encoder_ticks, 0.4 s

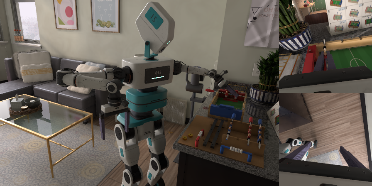R joints 51 99 -48 133 -83 89 -144, 287 -389 78, 0 0 -100, 0 -100 0, 128. L joints 105 137 -107 109 -105 33 3, 294 713 80, 72 37 -58, 46 -89 0, 12. Torso joints 384. Base. Camera 1158 -855 655, -77 54 -34, 57 82 2
2626,3173,1508,3559,1099,3059,410,128,3246,3602,831,3287,854,2428,2084,12,384,0,0,2048

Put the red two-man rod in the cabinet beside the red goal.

2626,3172,1508,3559,1099,3060,411,128,3246,3602,826,3286,854,2423,2082,28,384,0,0,2048
